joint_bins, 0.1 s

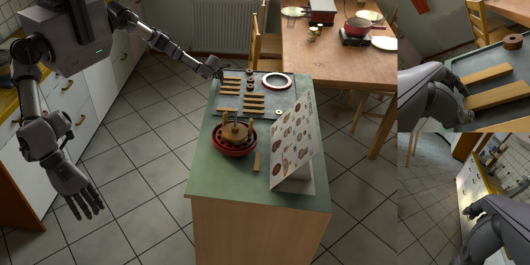R joints 41 28 99 29 -102 4, 592 -425 1182, 0 0 -100, 100 0 0, 96, tips 15 -12 123, 26 105 124, 5 106 125, -16 106 122, -40 102 103. L joints -13 47 68 13 -71 134, 250 746 820, 21 13 -97, 64 -77 4, 12, tips 14 -27 125, 22 -64 126, 5 -44 74, -11 -40 66, -27 -38 59. Torso joints 784. Base. Camera 1206 -638 1929, -47 57 -67, 78 62 -3

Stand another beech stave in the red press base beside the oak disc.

128 128 128 128 128 128 255 128 128 128 128 128 128 128 128 128 128 128 128 128 128 128 129 127 127 127 128 128 0 128 128 128 128 128 128 128 128 128 128 128 128 128 128 127 128 128 128 128
